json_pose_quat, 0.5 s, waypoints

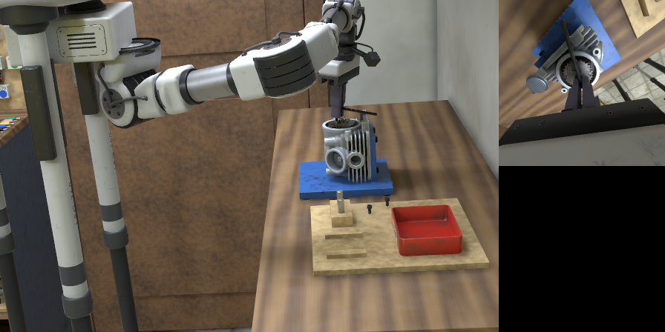R 641 188 166, -9 4 -99, -45 -90 0, 5. Base. Camera 628 -1573 657, -10 94 -32, 99 8 -8
{"arm": {"position": [0.641, 0.188, 0.166], "rotation": [0.009, -0.972, 0.229, 0.049], "gripper": 0.005}, "base": [0.000, 0.000, 0.000]}

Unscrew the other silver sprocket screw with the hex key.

{"arm": {"position": [0.639, 0.189, 0.165], "rotation": [0.002, -0.997, 0.082, 0.014], "gripper": 0.000}}
